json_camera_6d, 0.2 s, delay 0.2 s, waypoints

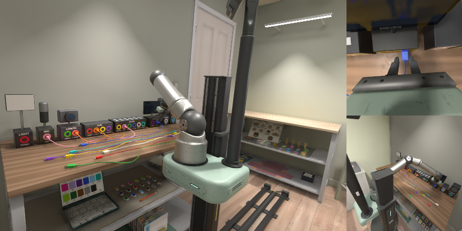R -116 36 1491, -36 82 45, 70 -8 71, 28. Base. Camera 364, 6 -98 -17
{"arm": {"position": [-0.116, 0.036, 1.491], "rotation": [-0.614, -0.568, 0.548, 0.703, -0.079, 0.707], "gripper": 0.028}, "base": [0.000, 0.000, 0.000]}

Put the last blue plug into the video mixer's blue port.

{"arm": {"position": [-0.144, 0.017, 1.417], "rotation": [-0.736, -0.545, 0.401, 0.538, -0.112, 0.835], "gripper": 0.028}, "base": [-0.001, 0.000, 0.000]}
